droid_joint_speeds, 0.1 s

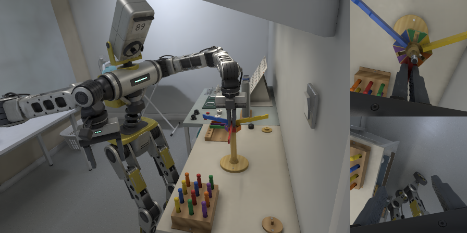R joints -39 101 50 112 -78 97 66, 360 -385 270, 1 -1 -100, -58 -82 0, 74. L joints 99 16 -97 70 99 -88 -15, 529 69 221, 0 0 -100, 93 38 0, 5. Torso joints 437. Base. Camera 910 -649 628, -63 66 -40, 76 64 -13

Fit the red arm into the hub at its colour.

[0.00, 0.00, 0.00, 0.00, 0.00, 0.00, 0.00, 0.33, -0.04, 0.00, -0.01, 0.01, -0.03, 0.03, 0.01, 1.00, 0.000, 0.000, 0.000, 0.00]
